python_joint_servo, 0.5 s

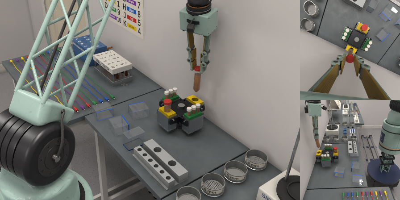R joints -22 36 102 -1 35 4, 787 301 272, 13 4 -99, -32 95 0, 31. Torso joints 156. Camera -90 -620 913, 48 69 -54, 82 -57 1
arm.servo_j([-0.384, 0.626, 1.773, -0.022, 0.606, 0.074])
arm.gripper.move(0.031)
torso.move(0.156)

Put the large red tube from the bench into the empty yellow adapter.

arm.servo_j([-0.395, 0.670, 1.793, -0.044, 0.523, 0.159])
arm.gripper.move(0.022)
